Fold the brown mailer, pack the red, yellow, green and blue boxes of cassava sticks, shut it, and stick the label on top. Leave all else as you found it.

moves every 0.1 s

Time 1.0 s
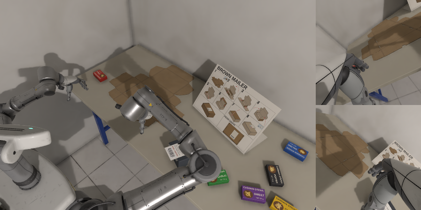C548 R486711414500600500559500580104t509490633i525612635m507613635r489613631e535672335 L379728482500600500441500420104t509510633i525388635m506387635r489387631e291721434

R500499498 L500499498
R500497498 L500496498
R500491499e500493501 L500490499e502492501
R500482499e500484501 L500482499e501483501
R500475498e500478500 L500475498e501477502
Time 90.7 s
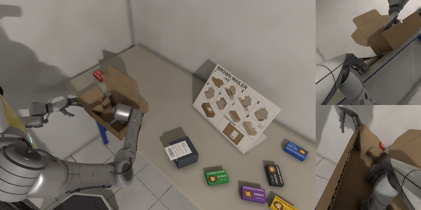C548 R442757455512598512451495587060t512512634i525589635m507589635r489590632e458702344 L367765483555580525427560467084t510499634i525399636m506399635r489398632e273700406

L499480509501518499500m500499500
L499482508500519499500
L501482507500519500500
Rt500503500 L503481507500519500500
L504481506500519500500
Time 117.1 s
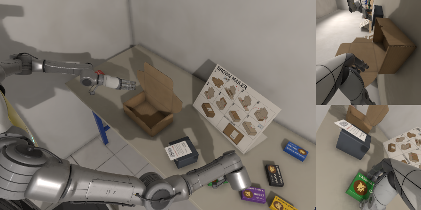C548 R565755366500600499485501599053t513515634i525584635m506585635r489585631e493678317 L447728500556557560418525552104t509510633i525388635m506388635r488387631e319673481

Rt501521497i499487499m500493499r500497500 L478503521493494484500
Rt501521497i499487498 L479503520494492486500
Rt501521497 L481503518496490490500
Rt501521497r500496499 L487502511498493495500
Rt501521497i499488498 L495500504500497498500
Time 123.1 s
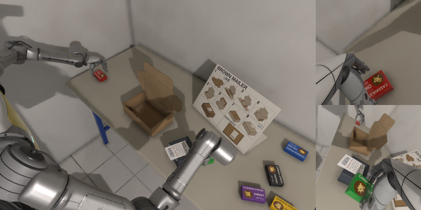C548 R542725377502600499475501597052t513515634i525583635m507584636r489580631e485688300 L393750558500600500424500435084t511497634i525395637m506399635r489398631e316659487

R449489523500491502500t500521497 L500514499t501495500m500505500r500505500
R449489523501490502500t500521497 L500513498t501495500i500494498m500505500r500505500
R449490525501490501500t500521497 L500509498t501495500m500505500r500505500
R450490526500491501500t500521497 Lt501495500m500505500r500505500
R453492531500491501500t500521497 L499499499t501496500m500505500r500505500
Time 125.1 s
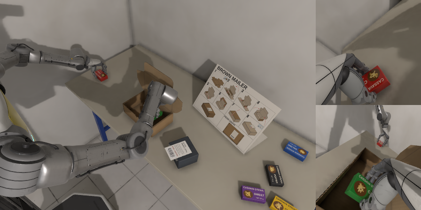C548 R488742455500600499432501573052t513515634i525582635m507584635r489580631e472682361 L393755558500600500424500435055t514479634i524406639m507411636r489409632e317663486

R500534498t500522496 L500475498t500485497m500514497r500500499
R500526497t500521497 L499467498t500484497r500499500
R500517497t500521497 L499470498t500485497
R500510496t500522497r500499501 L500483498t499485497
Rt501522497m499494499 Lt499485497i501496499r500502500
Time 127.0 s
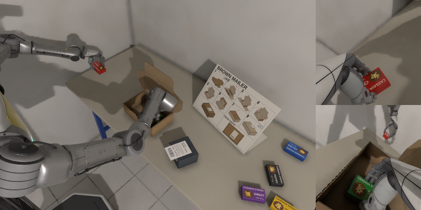C548 R488753456500600502432499573055t512512634i525583635m507584635r489579629e468682364 L393733556500600500424501435054t514479634i524407639m507411636r489410631e310651488

R500502496i500501500m500501500 L498476458500514500500t498485497r500500501
R500488496t500501500i500501500m500501500r500503501 L505485449500518500500t498485497r500498500
R499472496t500499500i500503500m500503500r500505501 L514487447499519500500t498485497
R500456496499503500500t499495500i500508500m500507500r500509501 L522487447499520500500t498485497r500500499
R501449493500506500500t499493500i500511500m500510500r500513501 L526486449499521500500t498485497r500502500
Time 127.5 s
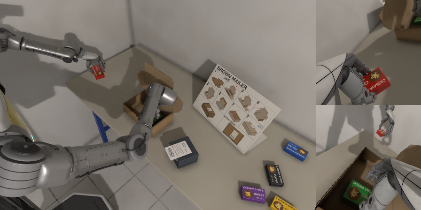C548 R488740455501600500434500575063t512509634i525588635m507589635r489587630e471683360 L399726531500600501407501463054t514479634i524407639m507411636r489409631e301641487

R504449482500509500500t499491499i500512500m500511500r500514501e520503471 L528486450499521500500t498485497
R506455470500512500500t499491499i499511500m500511500r499513501e524504460 L529486451499521500500t498485497r500500501
R509467456499515501500t498490500i499511500m500511500r499512500 L531486451499520500500t498485497r500498500
R511478448500516501500t498489500i500511500m500511500r500511500 L531485451499520500500t498485497
R513486445500515501500t498490499i500508500m500511500r500510500 L531486452499520500500t498485497r500500499
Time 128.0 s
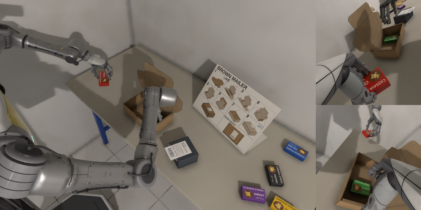C548 R492722437502600501454500589097t509494634i525607635m507607635r489608631e480689337 L414719507500600500400500499054t514479634i524407639m507411636r489408631e307638490

R513488444499515501500t499494499i500505500r500507500 L532487454499521500500t498485497r500502500
R513489445499515501500i500504500r500504500 L535491456499521500500t498485497
R513489446499514501500 L539494459499520500500t497485497r500500501e540509508
R511490451499513501500 L544497463500520500500t497485497r500498500e548512507
R510492457499511501500 L547500469500520500500t497485497i501495499e553513505
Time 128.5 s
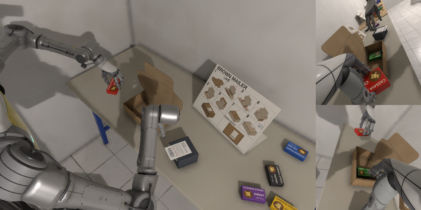C548 R498716411501600500477500597104t509489633i525611635m507612635r489613631e479695311 L434716487500600500406500535054t514479634i524407639m507411636r489409632e324642493

R506495473500507501500 L549505475500520500500t497485497r500500499e558517501
R502498488 L550509480500519500500t497485497r500502500e562517497
R500499497499501500500 L551514484500519500500t497485497i501496499
L550518486500519499500t497485497r500501500
L546524487500518499500t497485497r500498500
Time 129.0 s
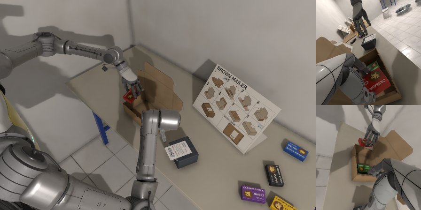C548 R500716406500600499482501598104t509489633i525611635m507612635r489613631e478696305 L461724478500600499424501565054t514479634i525407639m507411636r489410631e355651491

L541531488500515499500t497485497
L529540491501509499500t497485497r500499500
L517548494t497485497r500502500
L505547498t497485497e523523480
L500540500t497485497r500501500
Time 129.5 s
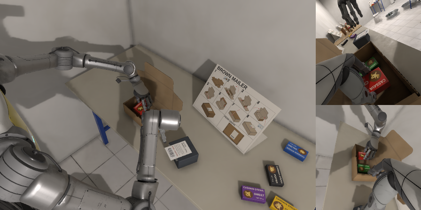C548 R500716406500600500482501598104t509489633i525611635m507612635r489613631e478696305 L472746475500600499432501573054t514479634i525407639m507411636r489410631e377664479

L498531501t497485497r500498500
L498523499t497485497
L498512500501500500500t497485497r500499500
L498504500t497485497r500502500
Lt497485497
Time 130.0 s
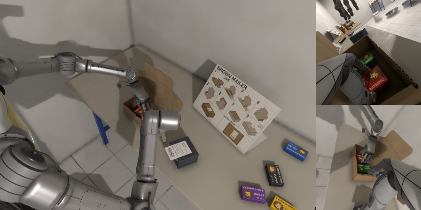C548 R500715405500600500482500598104t509489633i525611635m507612635r489613631e478696305 L472753475501600499432501573054t514479634i525407639m507411635r489410631e380668475

Lt497485497
Lt497485497r500499500
Lt497485497r500498500
R499500500 Lt497485497i500496499
Lt497485497r500499500
Lt497485497r500501500
Lt497485497r500502500
Lt497485497
Lt497485497r500499500
Lt498492499i500498500m500507499r500499500
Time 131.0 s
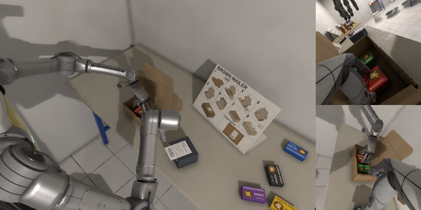C548 R500716406500600500482500598104t509489633i525611635m507612635r489613631e478696305 L472754475501600499432501573054t514480634i525407639m507412635r489410631e380669475

L498501500t500499500i500499500m500501500
Lt500501500i500499500m500499500
L498500500i500501500r500499500
R499499500 L498491499t500501500i500501500r500498500
L498476499t500501500m500499500
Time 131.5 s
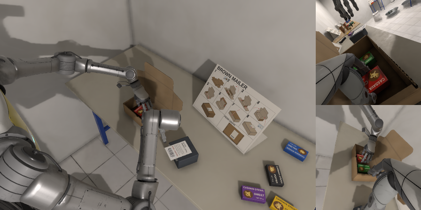C548 R500716406500600500482501598104t509489633i525611635m507612635r489613631e478696305 L472752475500600500432500573058t513482634i525407639m507409635r489408631e379668475

L498462499t499504500m500496500r500495500
L498453500t498513500i500491499m500488500r500490500
L499449500t497519500i500486497m500486500r500488500e494473515
L499447499t497520500i500485497m500487500r500488500e496470515
L499446499t497516499i500490497m500489499r500490500
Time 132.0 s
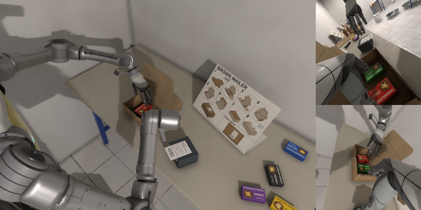C548 R500716406500600500482500598104t509489633i525611635m507612635r489613631e478696305 L472727475501600500432500573094t510503634i525392636m507393636r489393631e373656484

L499445500t498510499i500494499m499492500r500492500
L500445500i500497499r500495500
L499445499
L499445499i500499500e501473506
L499446499e502472505
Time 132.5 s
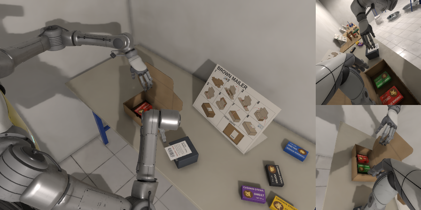C548 R500716406500600500482500598104t509489633i525611635m507612635r489613631e478696305 L472699475501600500432500573104t509510633i525388635m506387636r488387632e370642489

L499446500e503472504
L499446499e503472503
L499446499
L499447499
L499450499
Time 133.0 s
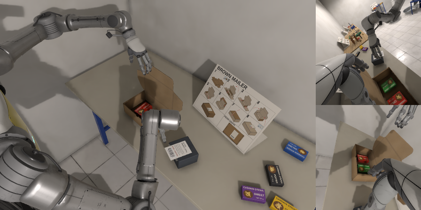C548 R500716406500600500482501598104t509489633i525611635m507612635r489613631e479696306 L472671475501600500432500573104t509510633i525388635m506387636r488387632e369627492

L500456499
L500467499
L499484499
hold
hold
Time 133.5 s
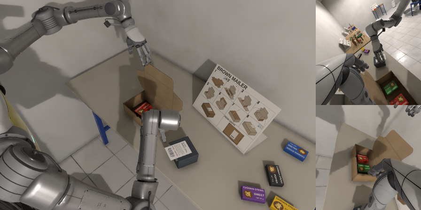C548 R500716406500600500482501598104t509489633i525611635m507612635r489613631e479696306 L472661475500600500432500573104t509510633i525388635m506387636r488387632e370621491

hold
hold
L498499499
L497499499
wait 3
B501499500
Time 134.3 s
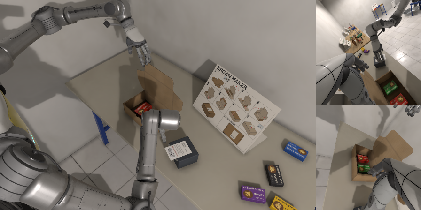C548 R500716406500600500482501598104t509489633i525611635m507612635r489613631e478696305 L471661475500600500432500573104t509510633i525388635m506387636r488387632e370621491

B506496501
B513491503
B520485504
B527480505
B533475506
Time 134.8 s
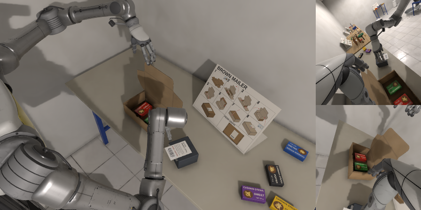C548 R508716408501600499480501598104t509489633i525611635m507612635r489613631e489696308 L479661477501600500431501572104t509510633i525388635m506387636r488387632e378621492

B539471507
B544468508
B547466508
B550463509
B552462509
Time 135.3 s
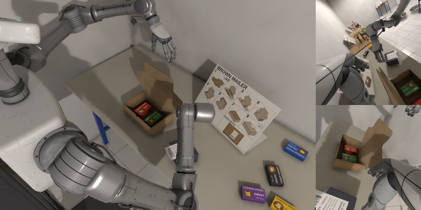C548 R532716414500600500478501598104t509489633i525611635m507612635r489613631e518696313 L501661482500600500429500571104t509510633i525388635m506387636r488387632e402621495

R500499499 B553461510
B552462509
B551463509
B548465508
B545467508
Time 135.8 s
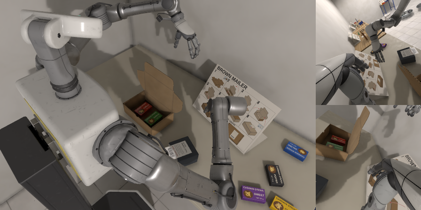C548 R566716423500600500475500597104t509489633i525611635m507612635r489613631e552696321 L533661489500600500427500568104t509510633i525388635m506387636r488387632e430621499

B540470507
B535475507
B528479505
B522484504
B515489503
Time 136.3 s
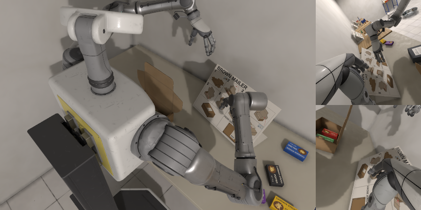C548 R585716428500600500472500596104t509489633i525611635m507612635r489613631e573696326 L551661494500600500425500567104t509510633i525388635m506387636r488387632e447621502

B508495502
hold
hold
hold
hold
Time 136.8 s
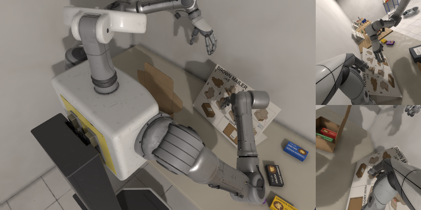C548 R586715429500600500472500596104t509489633i525611635m507612635r489613631e575696327 L551660495500600500425501566104t509510633i525388635m506387636r488387632e449621502

hold
hold
hold
hold
R505486492
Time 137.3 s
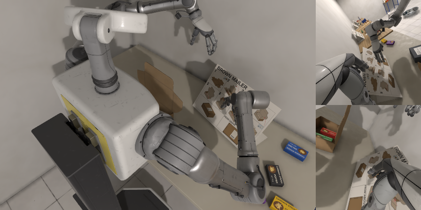C548 R587716429500600500472500596104t509489633i525611635m507612635r489613631e575696327 L552661495500600500425500566104t509510633i525388635m506387636r488387632e449621502

R514473485
R521465479
R525465474
R529468468
R532473464
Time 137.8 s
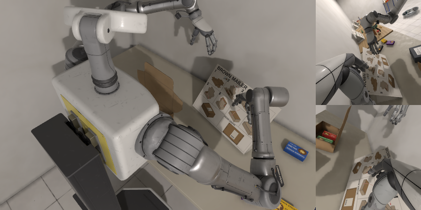C548 R598700418501600500472500596104t509489633i525611635m507612635r489613631e584688320 L552661495500600500425500566104t509510633i525388635m506387636r488387632e449621502

R535480461e511484477
R536485460500503500500e507487476
R537490459499509500500e503490474
R538492460499515500500
R540498464499518500500
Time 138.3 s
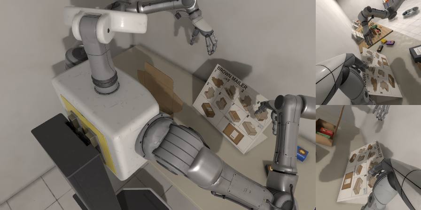C548 R615693400500600500480500598104t509489633i525611635m507612635r489613631e586681305 L552661495500600500425500566104t509510633i525388635m506387636r488387632e449621502

R543505470500518500500
R545514480500518500500
R546523489500518499500
R544530500499518499500
R541534507499518499500
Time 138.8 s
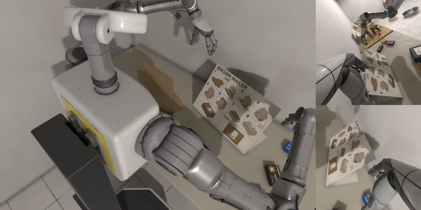C548 R641702389499600500516500599104t509489633i525611635m507612635r489613631e585681302 L552661495500600500425500566104t509510633i525388635m506387636r488387632e449621502

R538536512500519499500
R537536514500519498500
R536537515500518498500
R536536515500518497500
R536536514500518498500
